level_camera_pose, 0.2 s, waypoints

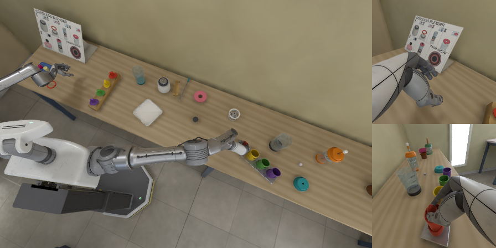R 420 1240 339, 46 74 48, 72 0 -70, 9, tips 16 33 134, 17 68 136, 7 47 74, -11 44 66. L -803 1183 852, 53 77 36, 57 0 -82, 51, tips 13 -17 134, 25 -84 136, 7 -85 136, -11 -85 131. Base. Camera 1365, 2 93 36, 100 -2 0
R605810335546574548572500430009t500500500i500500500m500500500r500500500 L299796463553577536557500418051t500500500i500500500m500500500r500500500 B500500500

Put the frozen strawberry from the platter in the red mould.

R605812335547574548572500430000t500504499i500496499r500500501 L299796463554576536556500417051t499501500 B501501500
